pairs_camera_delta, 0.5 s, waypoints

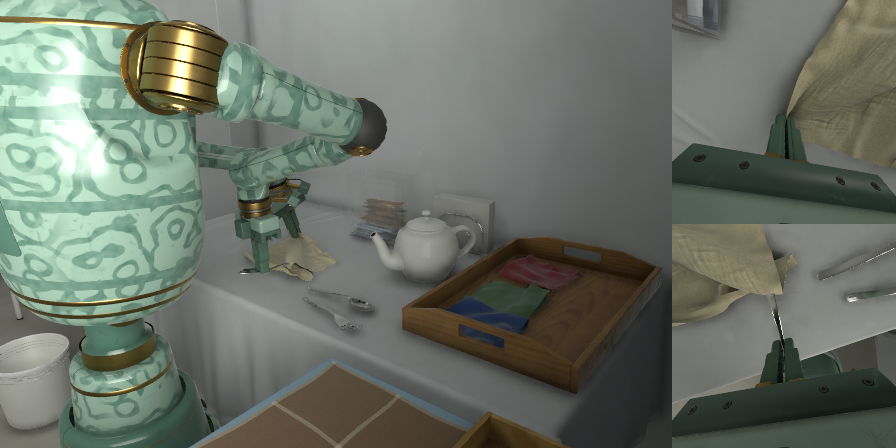R -159 91 1162, 6 94 33, 61 22 -76, 5. L -109 23 1457, 30 85 43, -63 52 -58, 2. Base. Camera 495, -5 -95 -31

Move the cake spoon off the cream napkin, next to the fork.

R: position x=+8 y=+3 z=-10 rotation rx=-0.1 ry=+0.0 rz=+0.0 grip=-1 | L: grip=+1
